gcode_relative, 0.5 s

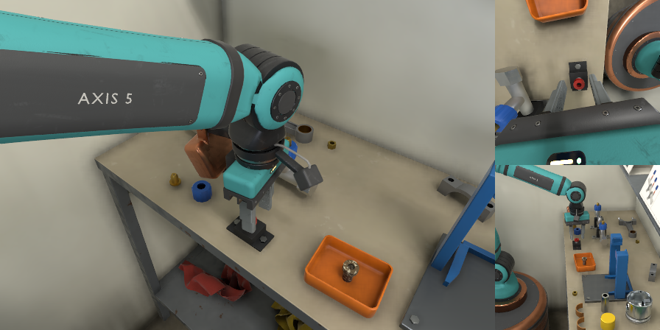R 450 -133 61, 0 -1 -100, -100 2 0, 44. Camera 135 -295 478, 65 37 -66, 49 -87 -1

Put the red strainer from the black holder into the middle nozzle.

G91 G1 X1.2 Y2.7 Z-12.5
